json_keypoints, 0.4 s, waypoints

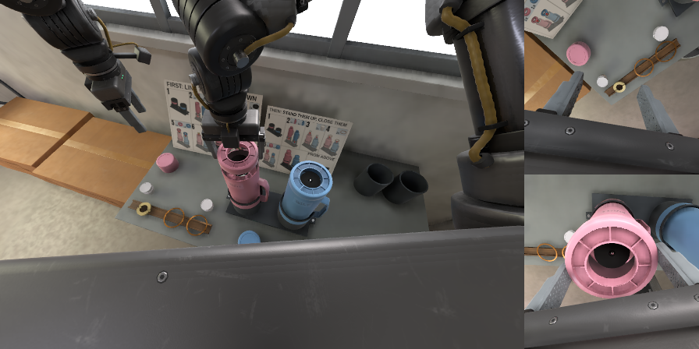R 386 41 333, 0 0 -100, -8 -100 0, 105. L 500 300 362, 0 0 -100, -96 -27 0, 70. Base. Camera 116 -4 693, 49 -3 -87, -6 -100 0
{"right": {"points": [385.9, 41.0, 452.9, 390.8, 103.0, 332.8, 381.2, -21.5, 333.1]}, "left": {"points": [500.2, 299.6, 481.6, 456.4, 287.4, 361.7, 543.2, 311.8, 361.5]}, "base": [0.0, 0.0, 0.000]}

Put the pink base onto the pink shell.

{"right": {"points": [382.1, 41.2, 433.1, 386.6, 98.2, 312.9, 376.7, -16.4, 313.2]}, "left": {"points": [500.7, 299.8, 481.3, 456.8, 287.6, 361.4, 543.6, 312.1, 361.1]}, "base": [0.3, 0.0, -0.001]}
